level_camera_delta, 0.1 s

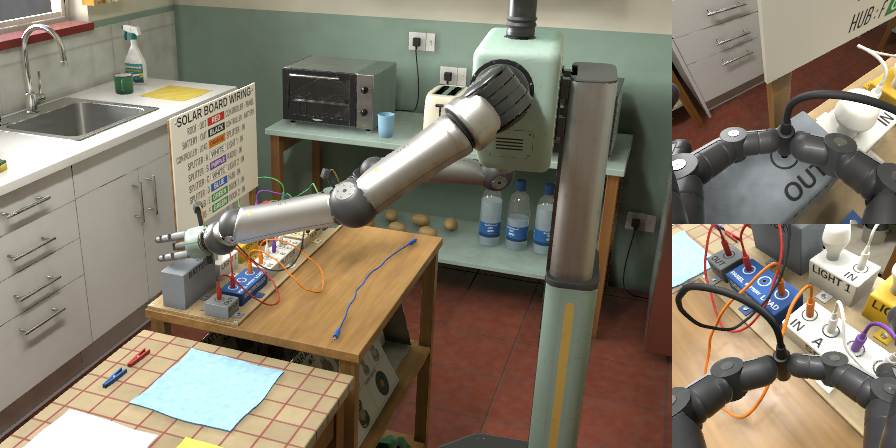R -72 802 1977, -76 50 -41, -47 0 88, 6, tips 0 -13 128, 23 77 145, 0 10 132, -23 77 146. L -354 812 1865, -44 42 79, 89 5 46, 5, tips 0 13 128, 23 -78 145, 0 -10 132, -23 -78 146. Base. Camera 947, 0 37 93, 100 -1 0

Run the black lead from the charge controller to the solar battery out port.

R500500500500500500494t500507496i500500500m500491495r500500500 L500503500500500500495t500492495i500500500m500512493r500501500 B500500500
